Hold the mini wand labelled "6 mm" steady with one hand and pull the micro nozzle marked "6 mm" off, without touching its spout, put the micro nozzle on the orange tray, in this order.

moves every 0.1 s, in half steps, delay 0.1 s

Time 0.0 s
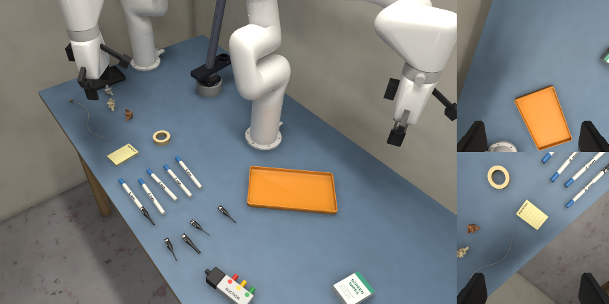C545 R413657466503600497488497401089e413586575 L605651420502600495456497410089e528582498

hold
R500502498500502498500 L490502499502506502500
R501506494499504494493 L473506497504516503494
R502514488498506488500 L453510494509528505500
R506518481498508484488 L436514492511540509489
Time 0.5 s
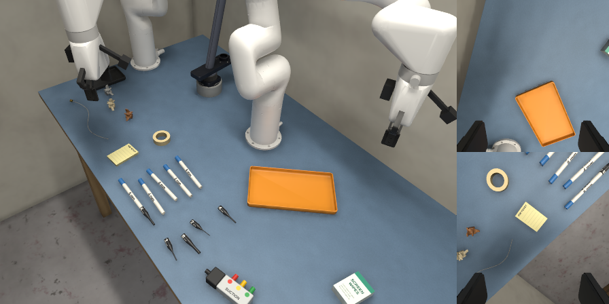C545 R414658465506600496486497401089e413587575 L602651420500600498449498414087e528582498

R507520479498510482500 L422518490512550513500
R509522477495512480490 L410520490512556517494
R507526475495514478500 L400522489513562519500
R507528475495514476492 L400524489511562521492
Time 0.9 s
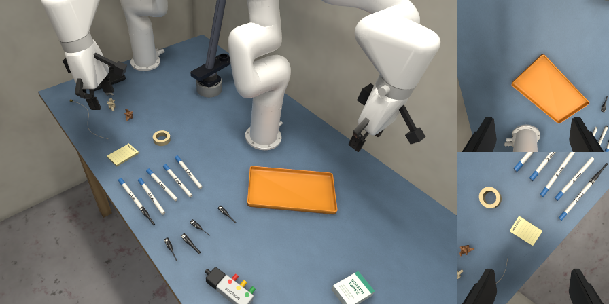C545 R415663461519598493477497403072e412588571 L584655417491599508420498440072e528582499

R507528475495514478500 L400526489509562521500
R507528475493514479491 L398526489507562523492
R509530475493514479500 L398526489505562526500
R507532475493516479491 L400528489504560528493
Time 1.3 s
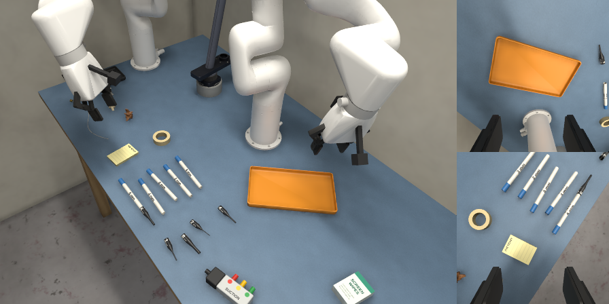C545 R417669455533593487467498406060e409590568 L562661415483596521403486482061e530582498

R506532473491516481500 L402528489502558528500
R509532475491514481491 L402528489500558530493
R507534475491516481500 L402528489498558533500
R504534473489518481489 L401528487496556533492
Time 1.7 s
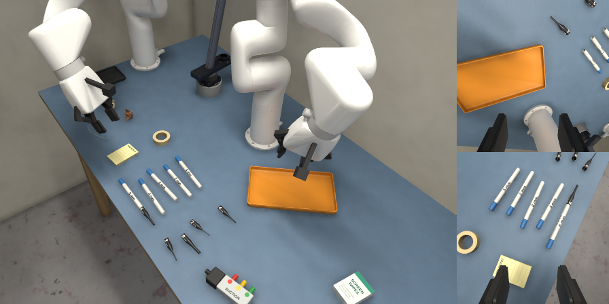C545 R418676449544587478456499410048e407592564 L540667413474591531410466525051e533581494

R509536475489516481500 L401530487494554533500
R507538475490516483489 L401530487492554533492
R505540475490518485500 L404532489493554535500
R507542475488518485492 L401532487491554538493
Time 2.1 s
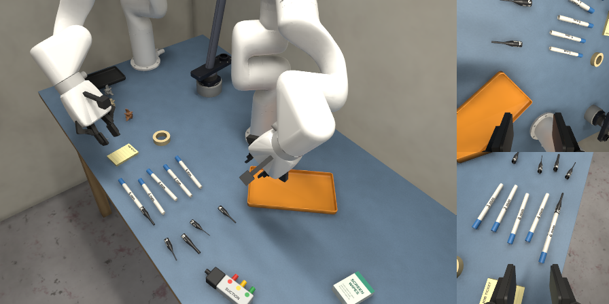C545 R420684444551579466445500416033e405595561 L519673410468586540439449560040e534581485

R507540475488518485500 L404536489489550538500
R505544475488520485500 L404536489487550538493
R505546475488520485500 L406538488485550538500
R507546477488520487500 L403536487485548538497
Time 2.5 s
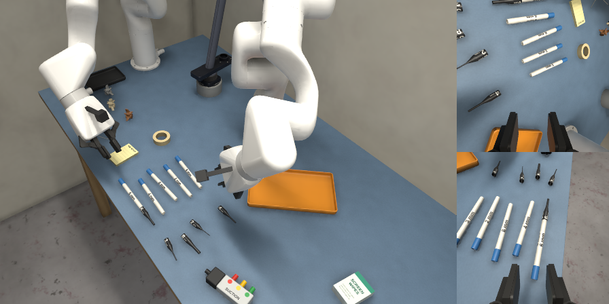C545 R421693438554569452434500425028e402598556 L498681408462579548483443580029e534583474

R503544477491520491500 L406538488485548540500
R505540479491518491500 L406542488483546541500e496524436
R502532484491514493500 L405542486481546541500
R503526490496510497500 L407542486479544541500
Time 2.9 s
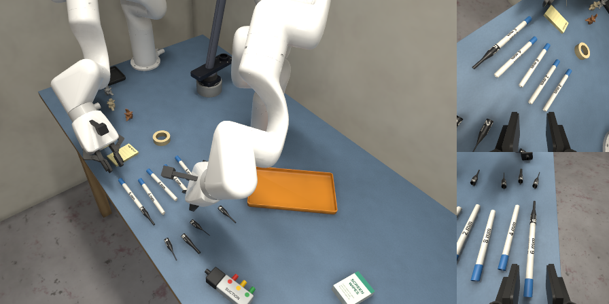C545 R422702434552562441424500434028e399604551 L477689405458573554528454584028e532587460

R503512494498506498500 L408544488479544541500
L412546490479542541500
R498500500498502500500 L422542490481536537500
L434536491484530532500
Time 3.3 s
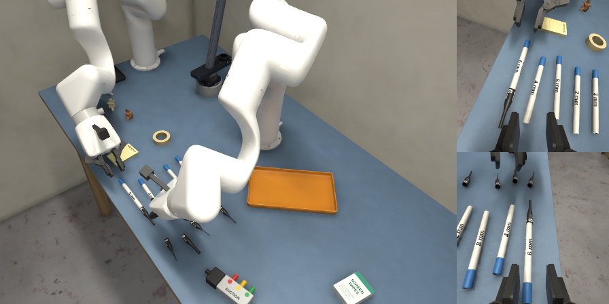C545 R422705433550560438422500437028e397607549 L458699403455568558565481573028e529595446

L450528490487522524500
L463522495490516517500
L479512495493508511500
L494504499497502504500
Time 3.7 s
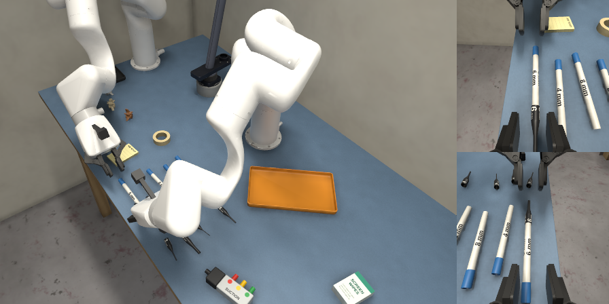C545 R422705433550560437422500438028e397607549 L448704401453565559578499563028e526603437

hold
hold
hold
hold
hold
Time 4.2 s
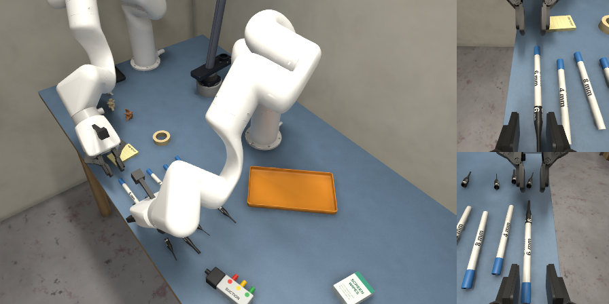C545 R422705433550560437422500438028e397607549 L447704401453565559578500563028e526603437

hold
L502500498
hold
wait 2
R509512495 L499510506
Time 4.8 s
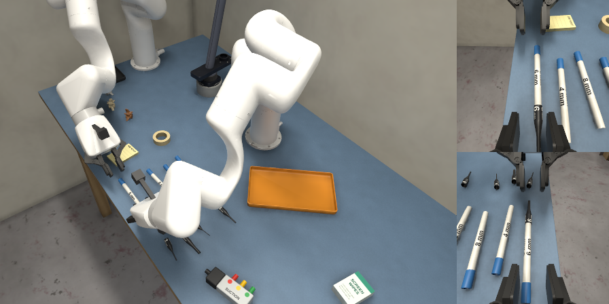C545 R422705433550560437422500438028e397607549 L448704401453565559578500563028e526603437

R521524489e512516482 L498518514
R530538486e513526474 L495530523500502500500
R525540478500502500500 L491534523
R517542480 L489536524
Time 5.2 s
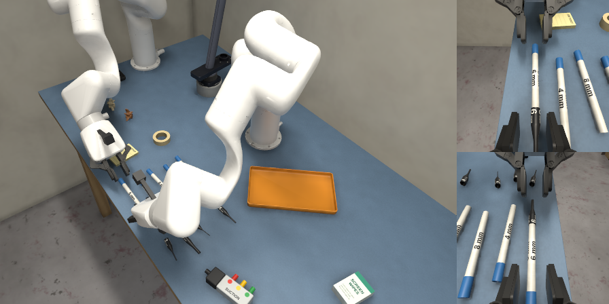C545 R426709431550560438422500437028e399610546 L447708403453566559578500562028e526603437

R520530483 L489530520
R510520487 L490524513
R505516493500500500472 L493518511500500500500
R504508497 L495514507
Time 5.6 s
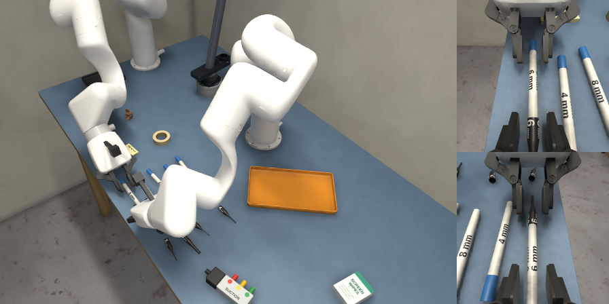C545 R429716427550560437422500438028e400616541 L445715408453566559578500562028e524605435

L495510507
hold
hold
L500500500
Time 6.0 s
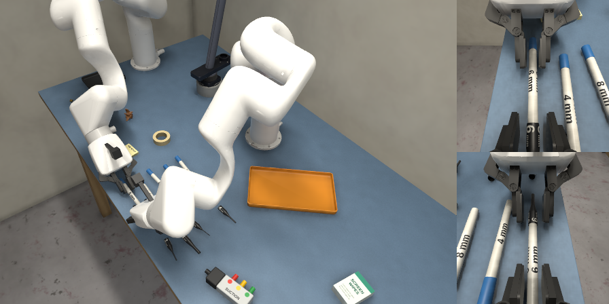C545 R430717427550560437422500438014e400617540 L444717409453565559578500562028e524606434

hold
hold
L500500500500500500472
hold
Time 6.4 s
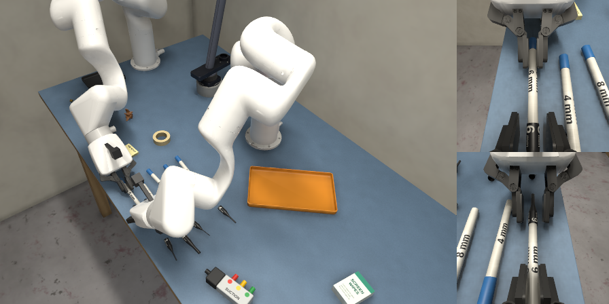C545 R430717427550560437422500438011e400617540 L444717409453566559578500562028e524606434

hold
hold
hold
hold
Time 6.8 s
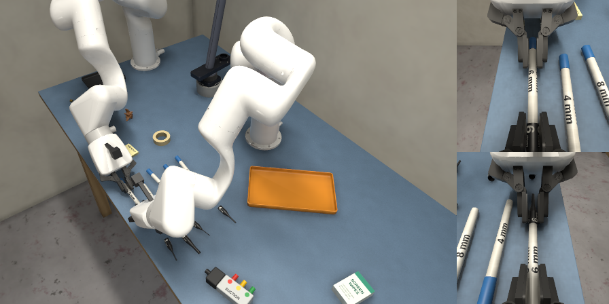C545 R430717427550560437422500438011e400617540 L444717409453566559578500562014e524606434

hold
hold
L502500498
L505500493
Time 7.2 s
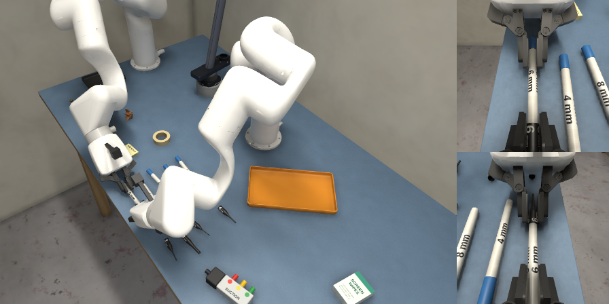C545 R430717427550560437422500438011e400617540 L444717409453566559578500562013e524606434

L510500487
L514502482
L517502478
L519500473
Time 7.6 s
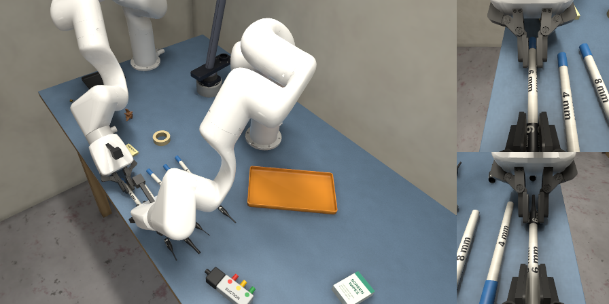C545 R431717426550560437422500438011e400617540 L445717408453565560579500561013e524607434

L518500471
L515500478
L505502495
R502500500 L502502498
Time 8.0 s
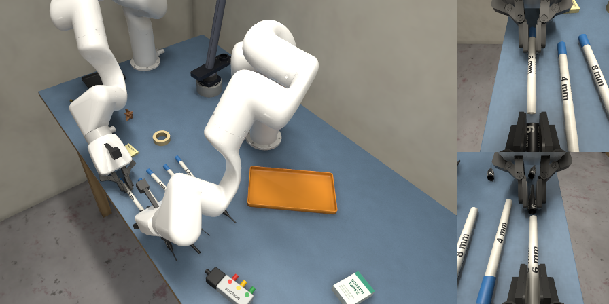C545 R430717427550560437422500438011e400617540 L448717404453565559578500562013e525608433

hold
hold
hold
L504484499
L510466503500498500500
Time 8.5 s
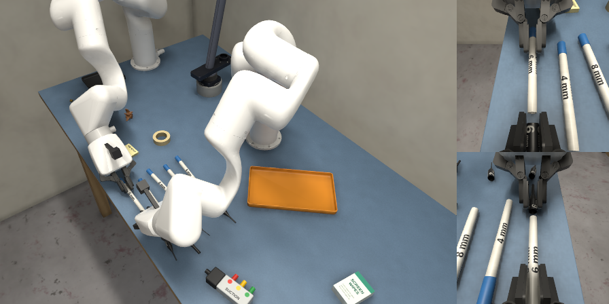C545 R430717427550560437422500438011e400617540 L448717404453565559578500562013e525608433

L525448507498488500500
L545448516500476500500
L563452518500466500500
R500500500 L572464523502466500500
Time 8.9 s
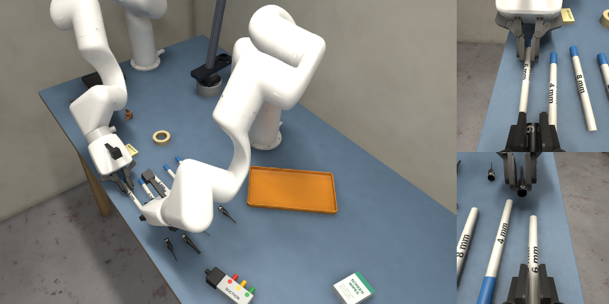C545 R430717427550560437422500438011e400617540 L454708405448566554572501569013e529599441

L576472526502466500500
L580478524500464500500
L580484526500464502500
L582488525500464502500
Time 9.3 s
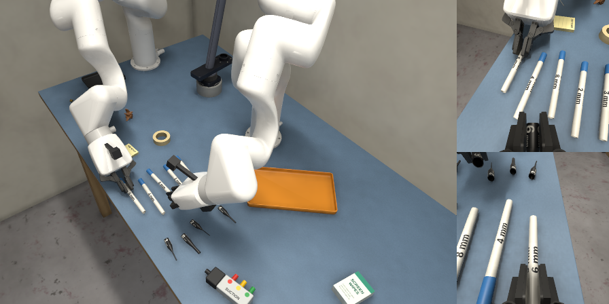C545 R430717427550560437422500438011e400617540 L470701410436566539552500586013e534587460

L582490525502466500500
L580492526502466500500
L582496525500466500500
L582500525500464500500
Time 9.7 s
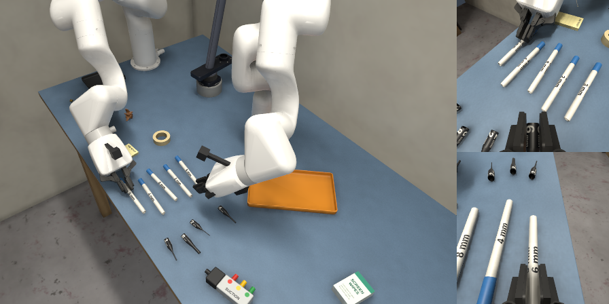C545 R430717427550560437422500438011e400617540 L488699416427566520527500596013e533582477

L584502525500464500500
L584504525500466500500
L582508523500466500500
L582512525502464500500
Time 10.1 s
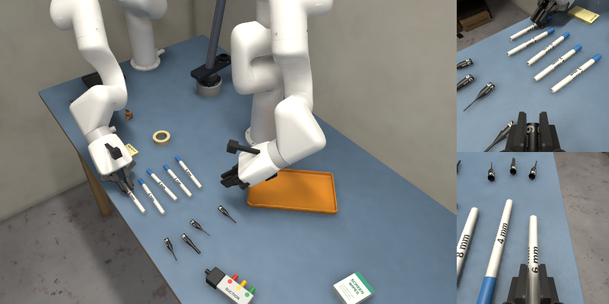C545 R430717427550560437422500438011e400617540 L506699421424565500501501600013e531581491

L580518526502466500500
L580524524500466498500
L573536520500466498500
L565546518502470500500
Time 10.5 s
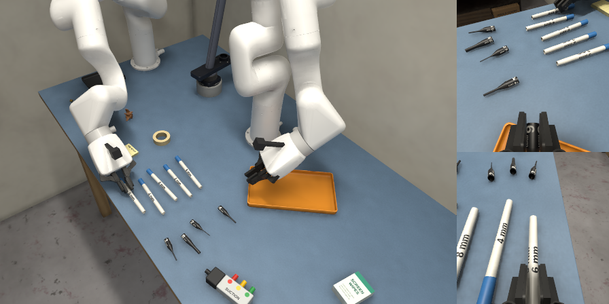C545 R430717427550560437422500438011e400617540 L523703427427565480474500597013e529582496

L544550514502482500500
L527548508
L513538504
L504526499
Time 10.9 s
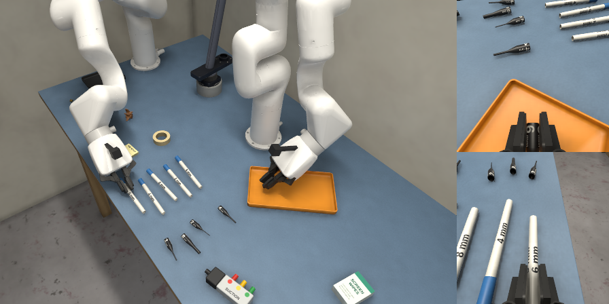C545 R430717427550560437422500438011e400617540 L533713430430565470460500592013e538581486

hold
L500504500
hold
hold
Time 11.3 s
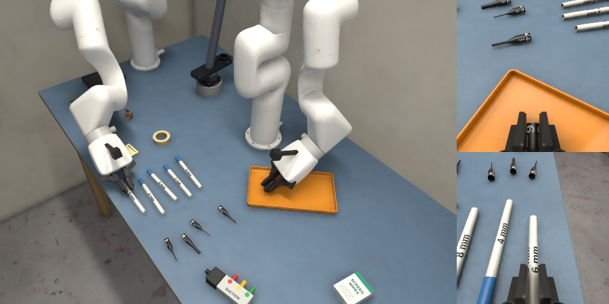C545 R430717427550560437422500438011e400617540 L534716430431566470460500592013e541582481

hold
hold
R500500500500500500513 L498500500500500500515
hold
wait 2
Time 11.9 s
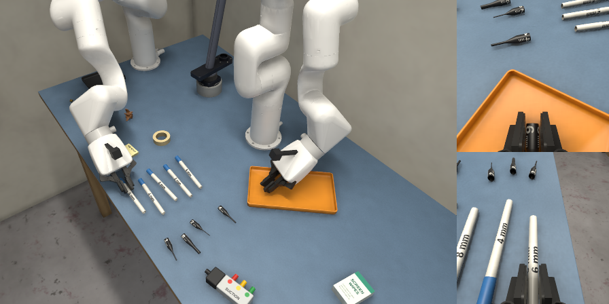C545 R430717427550560437422500438016e400617540 L534716430431565470460500592019e541582481

hold
hold
R498490500 L502492502
R498476502 L504476501
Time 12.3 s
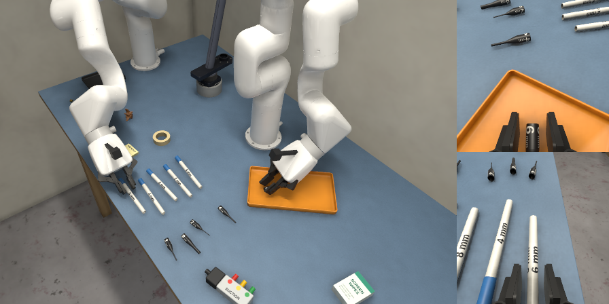C545 R430717427550560437422500438024e400617540 L534716430431565470460500592028e541582481

R493452507500502502515 L510454503500500500513
R490436515 L517434506e435500575
R485422520500500500536 L523424509500500500532
R477424527 L530424514
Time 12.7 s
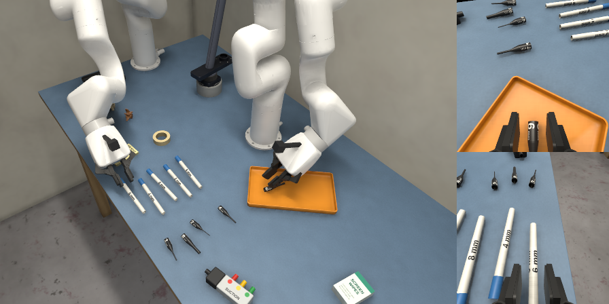C545 R429708428549560437421500438026e400611545 L536707431431565470460500592029e532581493

R477434527 L532432514
R481448523 L528448512
R490472517 L517468508
R493486505 L508486503
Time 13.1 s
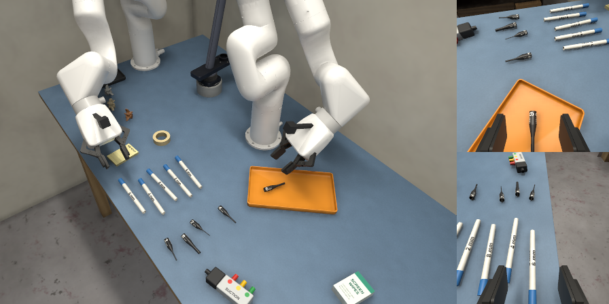C545 R424694434549560437421500438058e401601554 L542693433431566470460500592059e521584504

hold
hold
L500500500
hold
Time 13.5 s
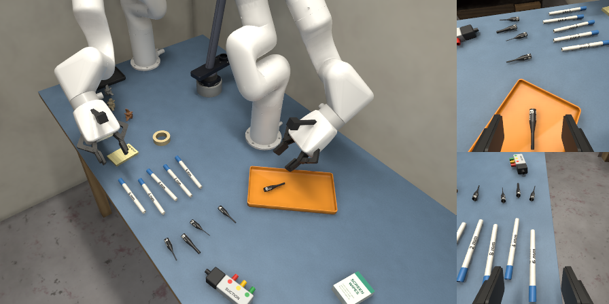C545 R423692435549560437421500438060e401599555 L543691434431566470460500592060e520584504

hold
hold
hold
hold
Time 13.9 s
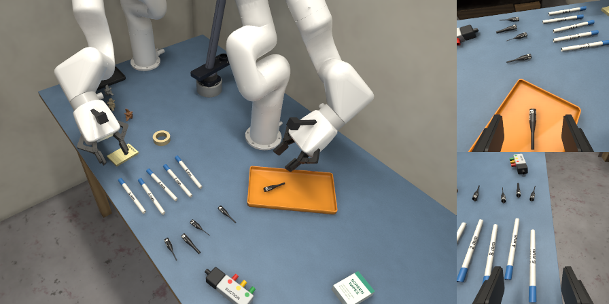C545 R424692434549560437421500438060e401599555 L543691434431565470460500592060e520584504

hold
R500500502
hold
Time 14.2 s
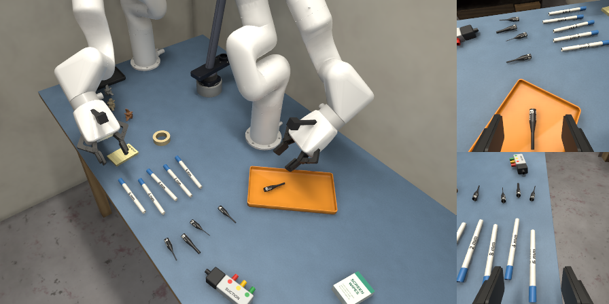C545 R424692434549560437421500438060e401599555 L543691434431565470460500592060e520584504

R500500500
done
